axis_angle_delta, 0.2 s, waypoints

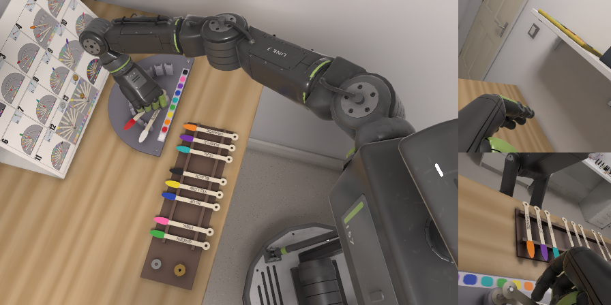R 411 -498 49, -1 0 -100, -61 79 1, 0, tips 18 35 106, 19 56 108, 7 45 63, -10 43 56, -22 42 50. L 491 130 412, 70 -62 -35, -65 -76 3, 96, tips 15 12 123, 21 -106 124, 4 -106 125, -13 -107 122, -28 -104 102. Base. Camera 309 59 1035, -6 -37 -93, -98 18 -1

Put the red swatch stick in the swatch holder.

right position: 0.0 0.0 -1.5; gripper: 0.0; thumb: 0.1 0.7 -0.4; index: 0.2 -0.8 -0.4; middle: 0.0 0.0 0.0; ring: 0.0 0.0 0.0; little: 0.0 0.0 0.0
left position: 0.0 0.0 0.0
base: 0.0 0.0 0.0
